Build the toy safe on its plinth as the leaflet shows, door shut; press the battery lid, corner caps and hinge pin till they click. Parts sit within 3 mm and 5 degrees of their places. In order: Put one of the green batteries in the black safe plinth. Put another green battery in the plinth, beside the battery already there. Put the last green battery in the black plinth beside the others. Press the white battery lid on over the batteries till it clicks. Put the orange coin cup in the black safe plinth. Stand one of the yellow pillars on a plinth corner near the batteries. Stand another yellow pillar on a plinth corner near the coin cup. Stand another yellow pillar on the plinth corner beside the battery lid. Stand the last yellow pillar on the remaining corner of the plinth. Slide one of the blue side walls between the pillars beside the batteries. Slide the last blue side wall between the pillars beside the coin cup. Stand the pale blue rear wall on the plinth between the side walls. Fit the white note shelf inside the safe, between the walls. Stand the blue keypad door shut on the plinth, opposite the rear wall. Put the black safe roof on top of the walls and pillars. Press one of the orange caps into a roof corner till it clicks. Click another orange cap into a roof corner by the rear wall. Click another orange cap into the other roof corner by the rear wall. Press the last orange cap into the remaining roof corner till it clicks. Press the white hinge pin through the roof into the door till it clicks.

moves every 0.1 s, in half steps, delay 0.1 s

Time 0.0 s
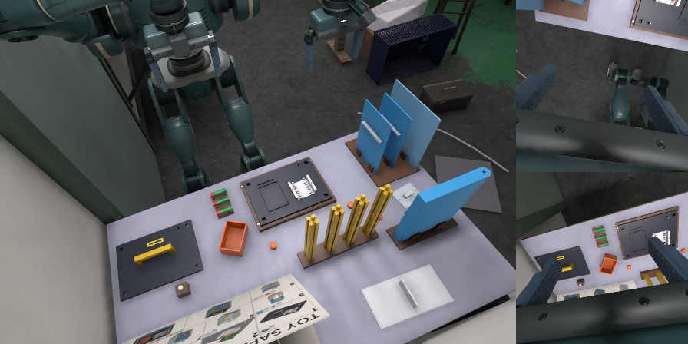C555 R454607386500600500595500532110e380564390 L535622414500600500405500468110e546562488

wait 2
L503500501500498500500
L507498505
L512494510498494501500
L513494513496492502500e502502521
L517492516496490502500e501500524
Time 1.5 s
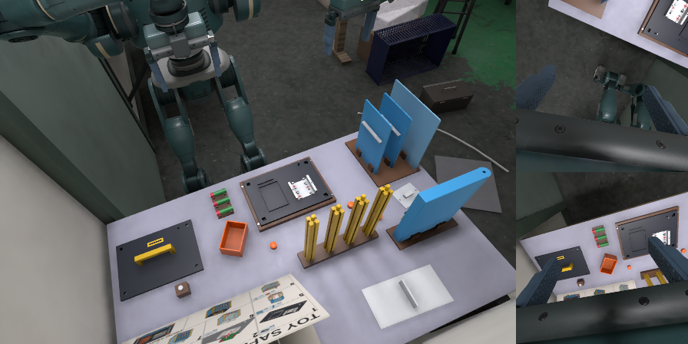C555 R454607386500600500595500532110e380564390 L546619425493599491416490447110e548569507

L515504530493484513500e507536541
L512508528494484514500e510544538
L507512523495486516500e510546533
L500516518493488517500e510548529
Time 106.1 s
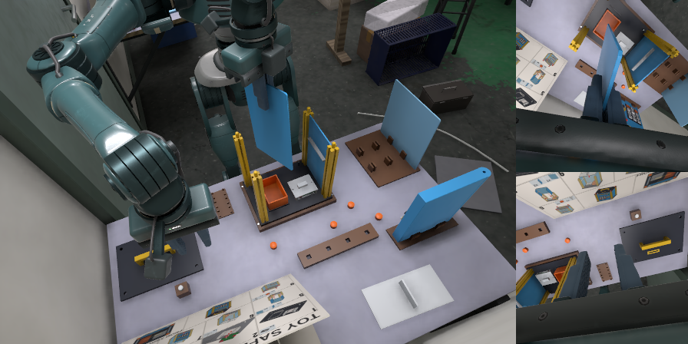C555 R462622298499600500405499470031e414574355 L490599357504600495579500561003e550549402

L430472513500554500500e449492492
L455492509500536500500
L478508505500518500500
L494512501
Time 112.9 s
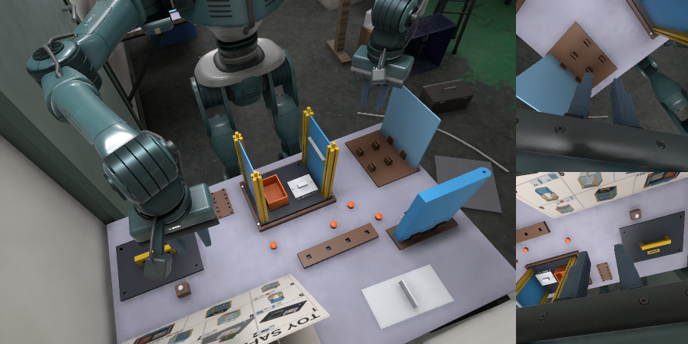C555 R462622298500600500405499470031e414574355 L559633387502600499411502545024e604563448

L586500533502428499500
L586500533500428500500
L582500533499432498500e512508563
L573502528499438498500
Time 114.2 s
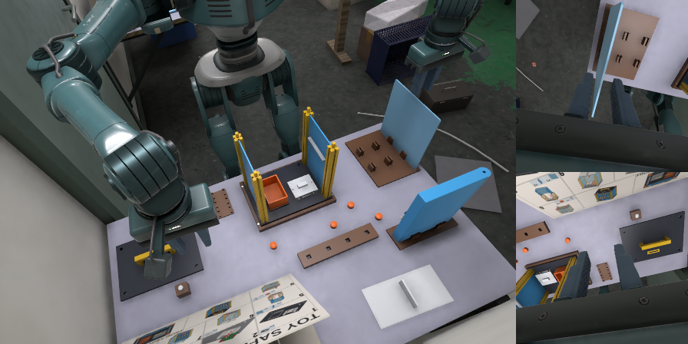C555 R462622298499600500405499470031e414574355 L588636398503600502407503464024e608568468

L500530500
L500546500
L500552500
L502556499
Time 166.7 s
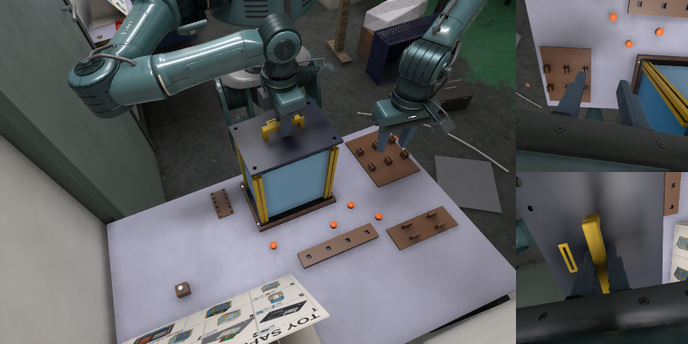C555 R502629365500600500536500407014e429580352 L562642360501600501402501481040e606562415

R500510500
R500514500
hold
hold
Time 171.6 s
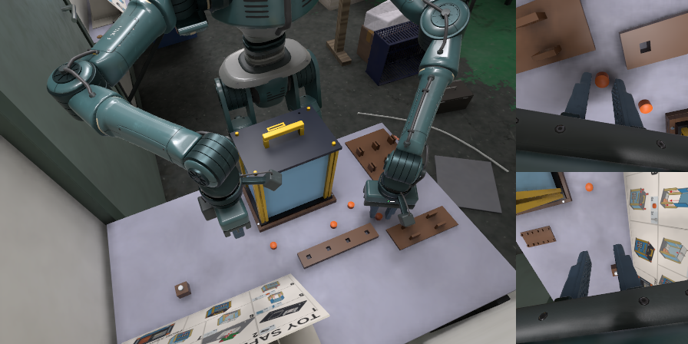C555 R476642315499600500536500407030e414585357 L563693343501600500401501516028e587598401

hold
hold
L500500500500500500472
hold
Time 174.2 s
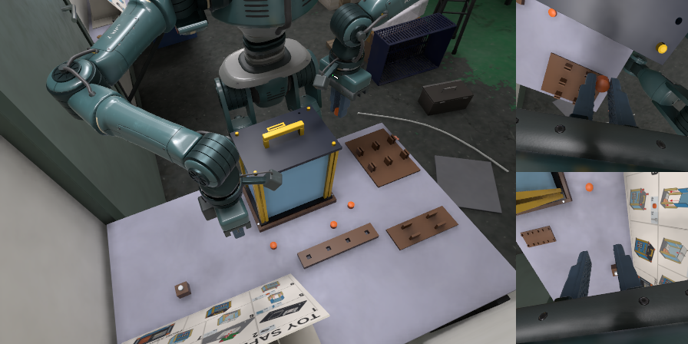C555 R476642315499600500536500407030e414584357 L532635387501600499450501587017e597553409

L434464502503522501500
L453488501501516502500
L473512500500510500500
L488522499
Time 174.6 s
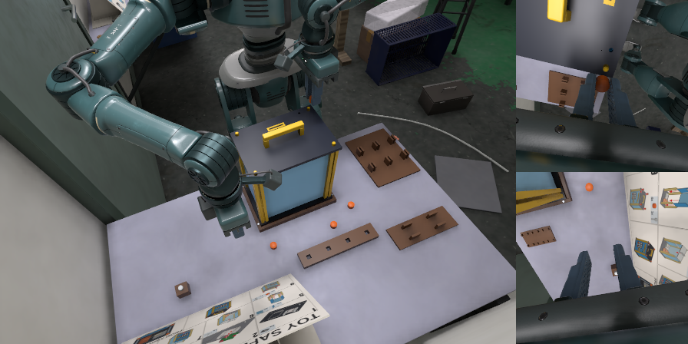C555 R476642315499600500536500407030e414584357 L519629388500600500463500593017e589551404

L497518499
hold
L500500500
hold
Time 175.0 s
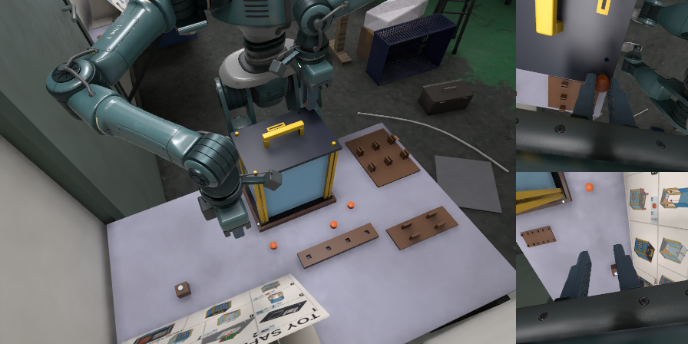C555 R476642315499600500536500407030e414584357 L518631388501600500464500593017e588553404

hold
L500502500501500502500
L500506500
L500510500
L500512500
L500514500
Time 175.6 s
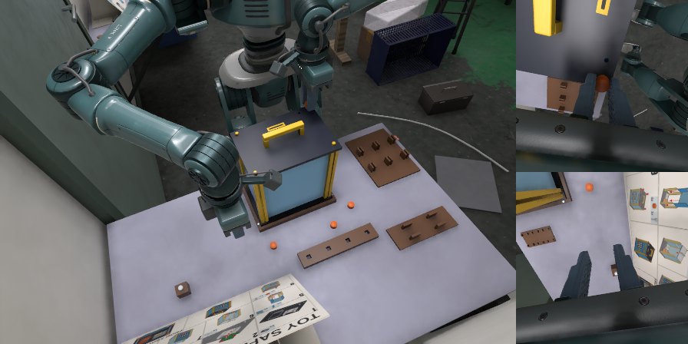C555 R476642315499600500536500407030e414584357 L518633388500600501464499593017e588554403

L500514500
L500510500
hold
hold
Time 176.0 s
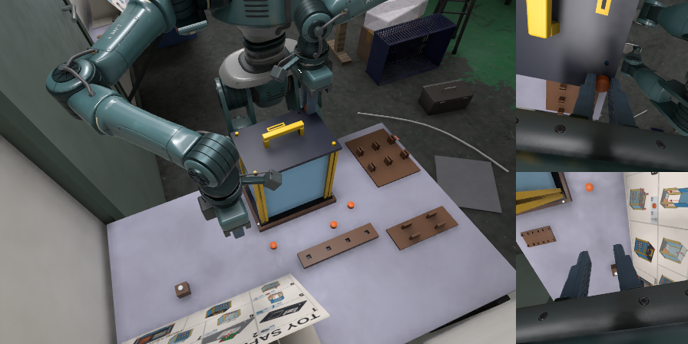C555 R476642315499600500536500407030e414584357 L518635388500600500464500593017e588555403

hold
hold
L500508500
L500512500
L500514500
L501518502
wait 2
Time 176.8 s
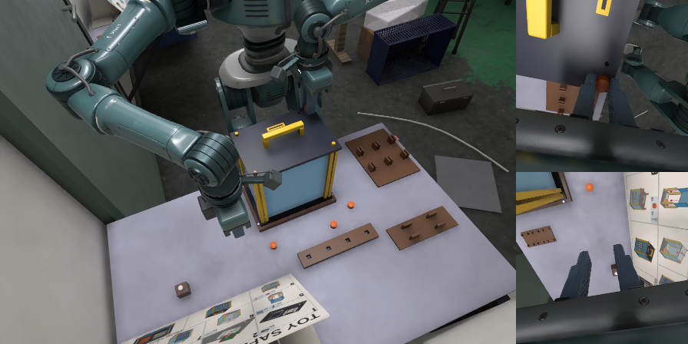C555 R476642315500600500536500407030e414584357 L518635388499600500464500593017e588555403

L503510501
L503504501
L500502500
L500502500
hold
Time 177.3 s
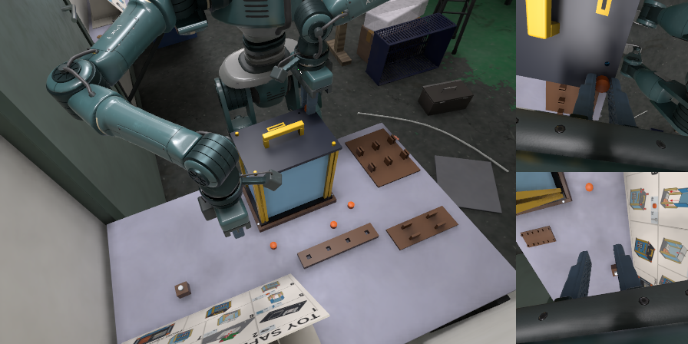C555 R476642315499600500536500407030e414584357 L518635388500600500464500593017e588555403

hold
L501502502500500500510
L500502500500500500507
L500502500
hold
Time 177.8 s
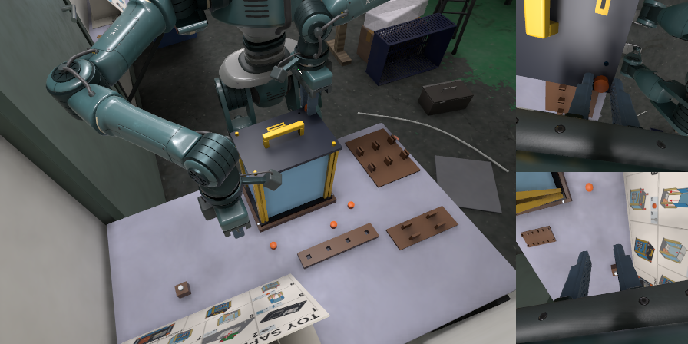C555 R476642315499600500536500407030e414584357 L518635388499600500464500593024e588555403

R503502501 L500498500
R509510504503496496500 L500484500
R519524511503488492500 L502468499e503478510
R535546520506478486500 L502460499
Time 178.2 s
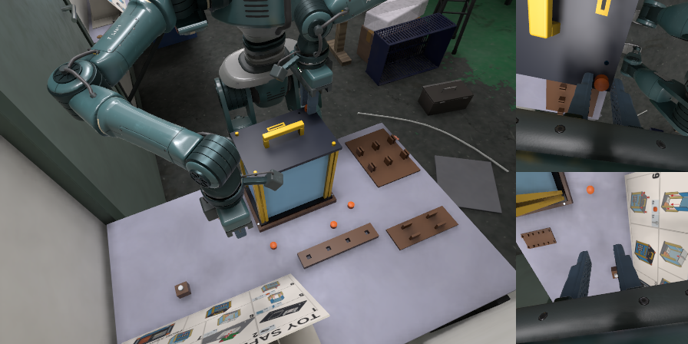C555 R478644316502600501540500408030e414585357 L518632388500600500464500593024e588553404

R548566529511472481500 L506460495500494500500
R549582531512470480500 L519476479500476500500
R546590528511472481500 L533494463500456500500
R537598524510478484500 L544504451500440500500
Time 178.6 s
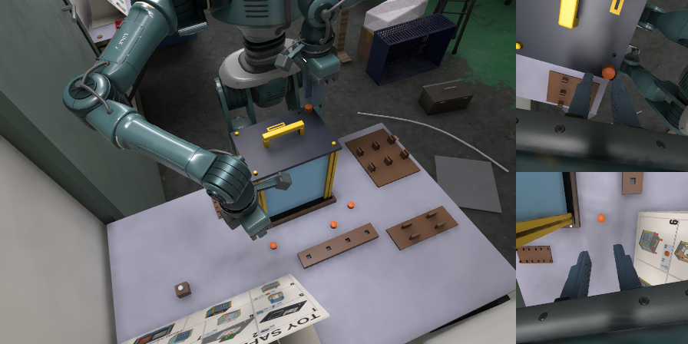C555 R487661322514598511558501419030e418594357 L522627384500600500449500586024e591551406

R530600519508482489500 L552508444500432500500e521500514
R518598513505488493500 L553508442500430500500e518498513
R511590508502494495500 L553506442500430500500e514500511
R504568503501498497500 L553508442500430500500e512506505
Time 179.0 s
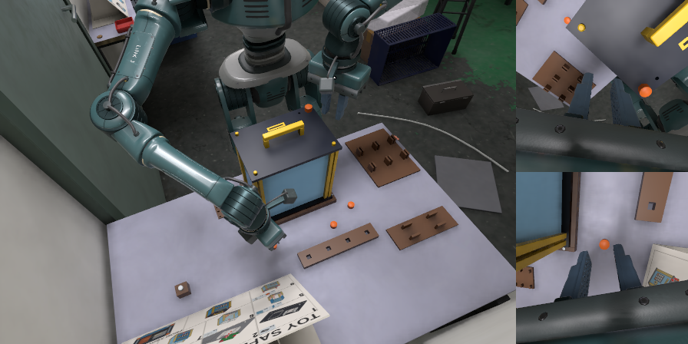C555 R492681325519597517566501424030e424604358 L533628372500600500414500551024e595551409

R503544501 L553508442499430498500e508506503
R500520500 L554512443499430498500e504508500
R498508501 L551520445500434500500e503512496
L544536453500444500500
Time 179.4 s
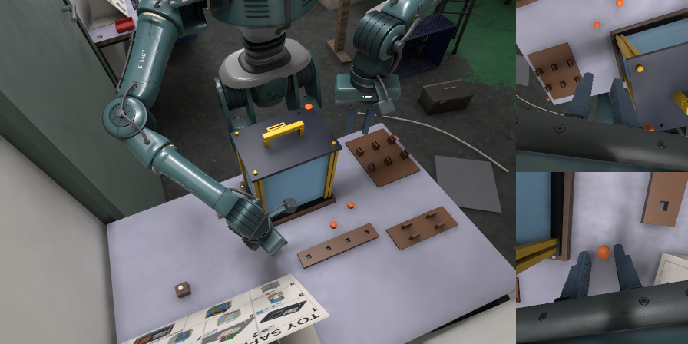C555 R492687326519597517566501425030e426607358 L544631360500600500400500503024e596553409

L534552465500456500500
L519554479499474498500
L506540490499490498500
L501520497
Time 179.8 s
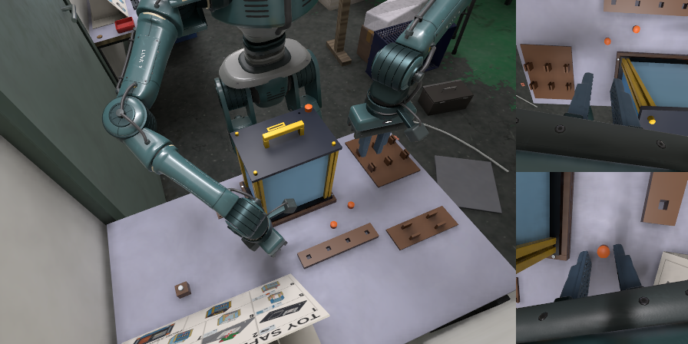C555 R492687325519597517566501425030e426607358 L549641355501600500402501481024e596559406

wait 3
L500500500
hold
hold
R500514500500498500500
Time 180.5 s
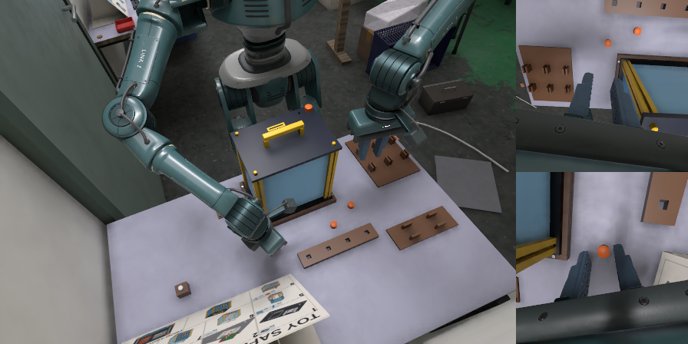C555 R492687325519597517566500425030e426607358 L549642355501600500402501481024e596559406

R500528500
R501534502
R500530500
R500520500
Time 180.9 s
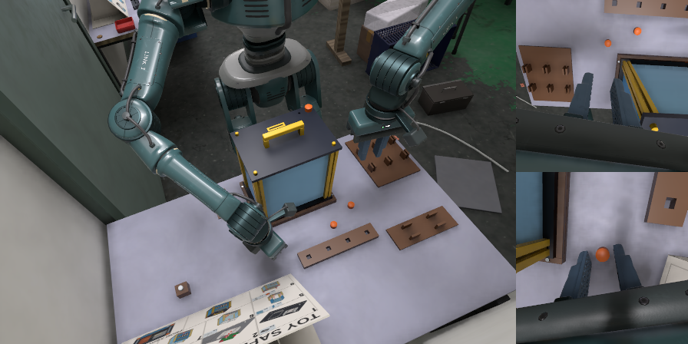C555 R492693326519597518566501425030e428610359 L549642355501600500402501481024e596559406

hold
hold
R500500500500500500470
hold
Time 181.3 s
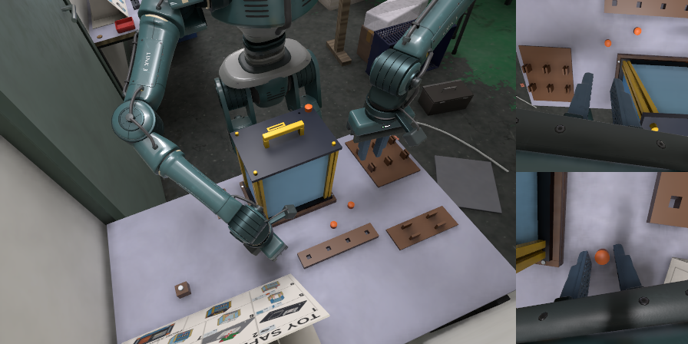C555 R492694325519597517567500425025e428610359 L549642355501600500402501481024e596559406

hold
hold
hold
hold
R500484500
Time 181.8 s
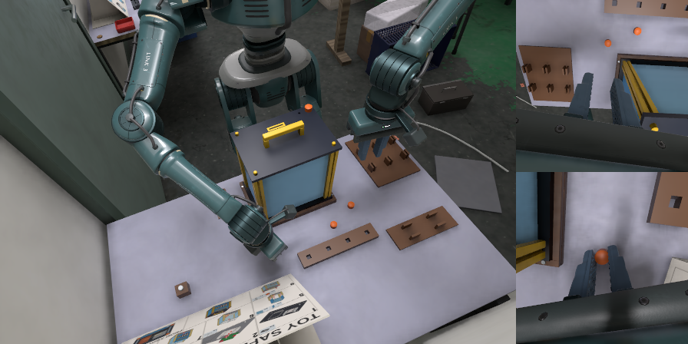C555 R492694325519597518567501425017e428610359 L549642355501600500402501481024e596559406

R500464500
R499432498
R500410500
R500392500e471444488
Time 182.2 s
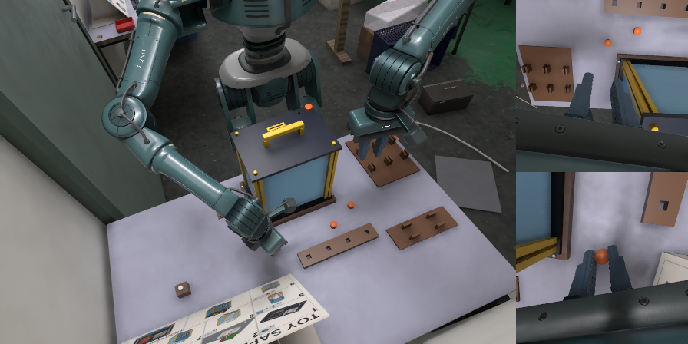C555 R492681325519597517566500425017e424604358 L549642355501600500402501481024e596559406

R501388502
R500388500
R500388500
R500388500
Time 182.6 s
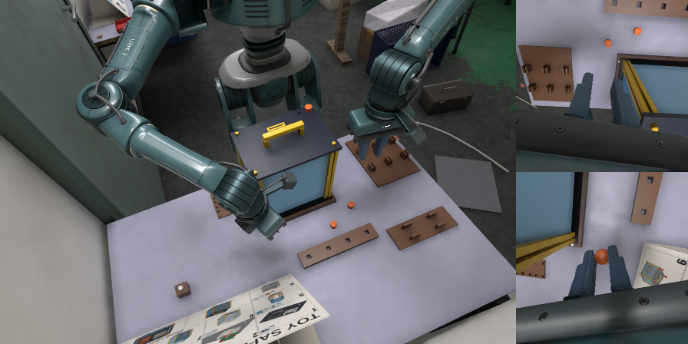C555 R492658325519597517566500425017e419593356 L549642355501600500402501481024e596559406

R501388502
R497398508
R495410521
R486432543500500500500
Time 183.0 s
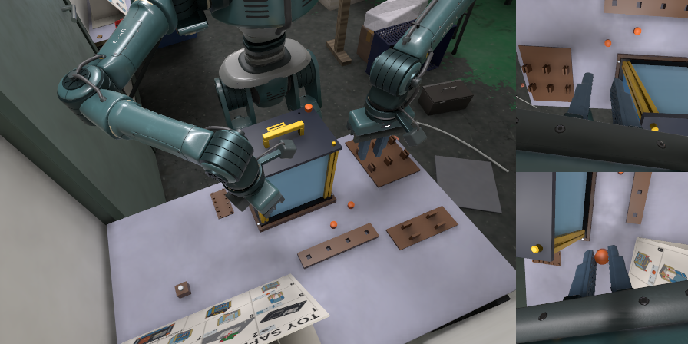C555 R492636327519597517566500425017e416585356 L549642355501600500402501481024e596559406

R478454563
R476474568
R482488561
R489504539
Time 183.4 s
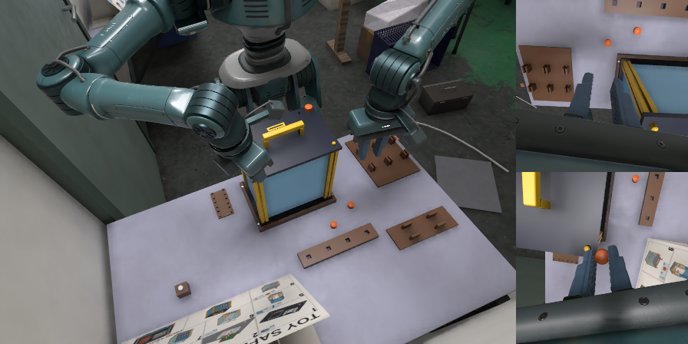C555 R487629340519597517566500425017e408583360 L549642355501600500402501481024e596559406

R495516521
hold
R498506501
hold
